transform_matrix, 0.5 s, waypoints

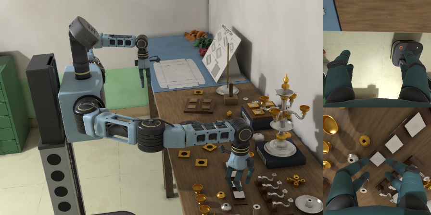R 588 -405 74, 0 0 -100, 78 63 0, 35, tips 19 -26 131, 19 26 131, -19 26 131, -19 -25 131. L 331 478 146, 0 0 -100, 0 -100 0, 112, tips 19 66 131, 19 -66 131, -19 -66 131, -19 66 131. Base. Camera 216 -1510 967, 9 89 -45, 99 -13 -6
right matrix: -0.627 0.779 0.003 0.588 0.779 0.627 0.001 -0.405 -0.001 0.003 -1.000 0.074; gripper: 0.035; thumb: 0.019 -0.026 0.131; index: 0.019 0.026 0.131; middle: -0.019 0.026 0.131; ring: -0.019 -0.025 0.131
left matrix: 1.000 0.000 -0.002 0.331 0.000 -1.000 -0.001 0.478 -0.002 0.001 -1.000 0.146; gripper: 0.112; thumb: 0.019 0.066 0.131; index: 0.019 -0.066 0.131; middle: -0.019 -0.066 0.131; ring: -0.019 0.066 0.131
base: 0.000 0.000 0.000

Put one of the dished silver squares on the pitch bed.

right matrix: -0.614 0.789 -0.008 0.588 0.789 0.614 0.001 -0.403 0.006 -0.006 -1.000 0.029; thumb: 0.019 -0.025 0.131; ring: -0.019 -0.025 0.132
left matrix: 1.000 0.000 -0.001 0.331 0.000 -1.000 -0.001 0.478 -0.001 0.001 -1.000 0.146
